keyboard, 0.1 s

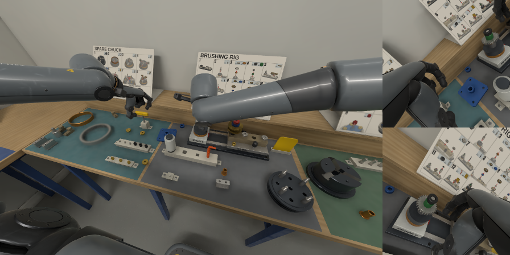R 65 352 427, 0 100 -1, 43 0 90, 60, tips 17 8 123, 27 85 124, 6 85 124, -13 40 66. L -211 311 438, -1 100 0, -43 0 -90, 29, tips 17 -15 108, 27 -77 109, 6 -44 75, -13 -40 67. Base. Head 15 42. Camera 1399, 0 67 74, 100 0 0

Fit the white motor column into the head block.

R> a13 f2 s3 q7
